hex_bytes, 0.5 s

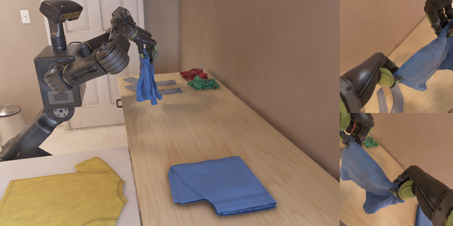R -101 332 1339, 11 99 5, 90 -12 43, 1, tips 18 33 124, 22 51 126, 2 48 126, -13 47 121, -28 49 109. L -130 333 1520, 10 99 0, -99 10 4, 3, tips 14 -32 124, 22 -49 125, 4 -50 127, -13 -48 122, -28 -49 109. Base. Camera 1423, -1 41 91, 100 2 0

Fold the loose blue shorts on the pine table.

8C25A3999AEB808858FFF800800800800800800800800800800800800800800800865AA298250D7FE78CFFF800800800800800800800800800800800800800800800800800800
